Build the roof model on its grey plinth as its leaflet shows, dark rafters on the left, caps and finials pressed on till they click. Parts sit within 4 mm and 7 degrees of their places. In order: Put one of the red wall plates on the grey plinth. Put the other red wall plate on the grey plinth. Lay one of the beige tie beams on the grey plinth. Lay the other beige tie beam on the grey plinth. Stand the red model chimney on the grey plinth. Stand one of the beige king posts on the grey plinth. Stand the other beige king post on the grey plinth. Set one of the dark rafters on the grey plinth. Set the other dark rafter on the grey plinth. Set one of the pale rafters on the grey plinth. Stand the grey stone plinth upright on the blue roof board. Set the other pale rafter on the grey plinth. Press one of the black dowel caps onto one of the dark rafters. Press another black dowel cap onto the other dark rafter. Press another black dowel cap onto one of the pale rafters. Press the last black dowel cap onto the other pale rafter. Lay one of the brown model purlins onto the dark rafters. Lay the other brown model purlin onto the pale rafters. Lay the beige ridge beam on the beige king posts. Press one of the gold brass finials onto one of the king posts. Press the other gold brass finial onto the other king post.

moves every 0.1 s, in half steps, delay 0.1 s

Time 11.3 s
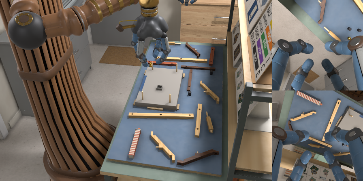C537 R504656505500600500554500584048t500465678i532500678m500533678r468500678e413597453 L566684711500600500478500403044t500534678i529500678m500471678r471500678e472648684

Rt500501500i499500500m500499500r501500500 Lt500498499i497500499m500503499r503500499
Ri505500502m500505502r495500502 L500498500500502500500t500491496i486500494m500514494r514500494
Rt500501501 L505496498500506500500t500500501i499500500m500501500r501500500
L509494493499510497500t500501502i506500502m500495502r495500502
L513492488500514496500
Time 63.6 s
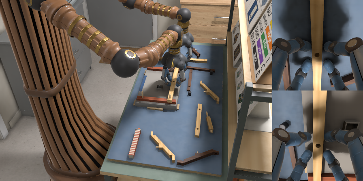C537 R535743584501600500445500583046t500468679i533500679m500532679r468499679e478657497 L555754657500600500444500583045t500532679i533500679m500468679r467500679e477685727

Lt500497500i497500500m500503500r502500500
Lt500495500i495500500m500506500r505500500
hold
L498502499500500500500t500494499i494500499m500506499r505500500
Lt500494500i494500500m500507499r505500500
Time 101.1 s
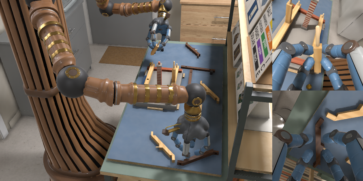C537 R540739459500600500539500592037t500472679i528500679m500529679r472500679e437647457 L512715623476543413450418473025t500523678i522499678m502479678r478501678e435701728

L454512384454512463500e490504498
L456518394461508468500e509492510
R499498504 L460522406469504475500e517494506
L471526434478500483500e518494504
L482528463489500489500e516494504
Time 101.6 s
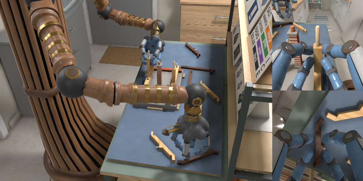C537 R540739459500600500539500592037t500472679i528500679m500529679r472500679e437647457 L502719595478519404429430503025t500523678i522499678m502479678r478501678e436701728

L492518488495500496500e511496504
L496508500
hold
hold
hold
hold
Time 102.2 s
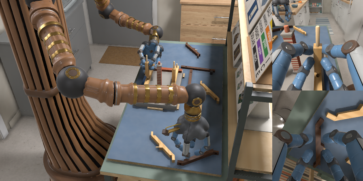C537 R540739459500600500539500592037t500472679i528500679m500529679r472500679e437647457 L501722593479517404427431504025t500523678i522499678m502479678r478501678e437701729

R499498504 L500498504
R500496506 L500500506
hold
hold
hold
L497502501500498500500e507494505
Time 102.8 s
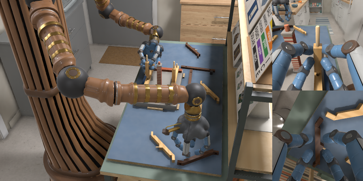C537 R540738460500600500539500592037t500472679i528500679m500529679r472500679e437647457 L501722594478517404427431504025t500523678i522499678m502479678r478501678e437701729

L497506501502496501500e510490512
L497506503e511488515
L497504503500498500500e512490513
L499506504499498502500e509494505
L497506501
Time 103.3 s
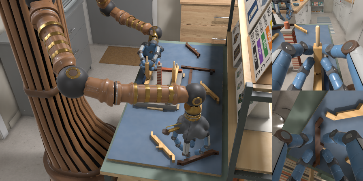C537 R540738460500600500539500592037t500472679i528500679m500529679r472500679e437647457 L501724594481518403428431502025t500523678i522499678m502479678r478501678e439698733

L497506501
L497506501
L499506502
L499508502
hold
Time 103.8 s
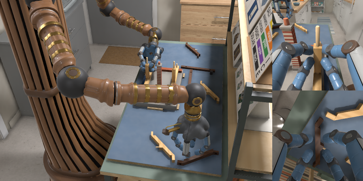C537 R540738460500600500539500592037t500472679i528500679m500529679r472500679e437647457 L501726594481517403428430502025t500523678i522499678m502479678r478501678e439698732

hold
hold
L497504503
L497508503
L499508502
L499504502t501496498i496504498m496505498r504496498
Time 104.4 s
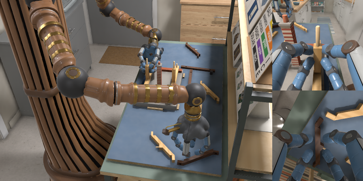C537 R540738460500600500539500592037t500472679i528500679m500529679r472500679e437647457 L501727594481517403428430502026t500523678i522499678m502479678r478501678e439699732

Lt500499499i499502499m498502499r501499499
Lt500501500i501500500m500499500r499500500
Lt500502500i501500500r499500500
Lt500502500i502501500m499498500r498499500
L497500501t500502500i502501500m499497500r498499500
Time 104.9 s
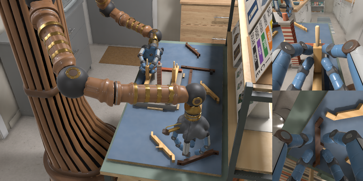C537 R540738460500600500539500592037t500472679i528500679m500529679r472500679e437647457 L501728594481517403428430502028t500525678i523498678m503478678r476502678e439699732

Lt500502500i502501500r498499500
hold
Li502500500m500498500r499500500
Li503501500m499497500r498500500
Lt500501501i503501501r498499501
Lr498499501
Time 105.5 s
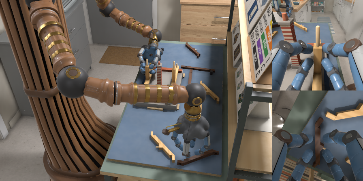C537 R540738460500600500539500592037t500472679i528500679m500529679r472500679e437647457 L501728594481517403428430502035t500528678i527499678m501473678r473501678e439699732

Lm499499501
R499502502 Lr499500500
R499518502
R499538504
R499552504
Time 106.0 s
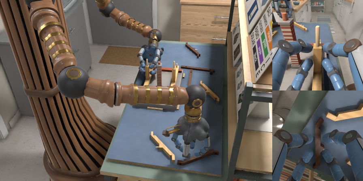C537 R540741460500600500539500592037t500472679i528500679m500529679r472500679e437648458 L501728594481517403428430502038t500529679i528500679m500472679r472500679e439699732

R499556504
R497546501
R497532501
R497514501e509502505
hold
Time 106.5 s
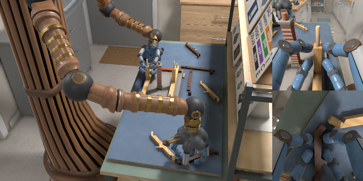C537 R540754460500600500539500592037t500472679i528500679m500529679r472500679e439654461 L501728594481517403428430502038t500529679i528500679m500472679r472500679e439699732

hold
Rt500503500i498500500m500497500r503501500
Rt500505500i495500500m500495500r505501500
hold
Rt500505500i495500500m500494500r506500500
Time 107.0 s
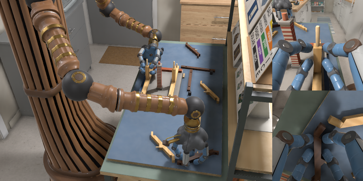C537 R540754460500600500539500592031t500476679i525501679m500527679r475500679e439654461 L501728594481517403428430502038t500529679i528500679m500472679r472500679e439699732

Rt500505500i495499500m500494500r506500500
Rt500499500i500499500m500493500r506500500
Rt500501499i498499499m500497498r502500499
Rt500505498i493499497m500493496r506500497
Rt500509496i488499494m500489493r509501494
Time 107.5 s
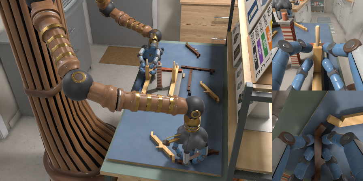C537 R540754460500600501539499592027t500478679i524501679m500524679r479499679e439654461 L501728594481517403428430502038t500529679i528500679m500472679r472500679e439699732

Ri489499495m500490495
Rt500506497i490497495m498491496
Ri491496496r506503497
Ri491495496m496493497
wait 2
R499474502 L504490525e506486517
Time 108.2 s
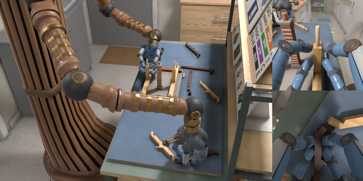C537 R540754460500600500539500592022t500480678i522503678m502521678r481498678e439654461 L501728594481517403428430502038t500529679i528500679m500472679r472500679e439699732

R495446507i491494496r506504497 L508476546t500502500i503500500m500498500r498500500e520464544
R488418526505504498500 L520446550504500508500e538452553
R480406548510510497500 L527416536508502518500e556450544
R474406565513516494500 L532398499513502528500e589444529
R469414576517518494500i491493495m495493497r506505497 L535396464518500537500e616444509
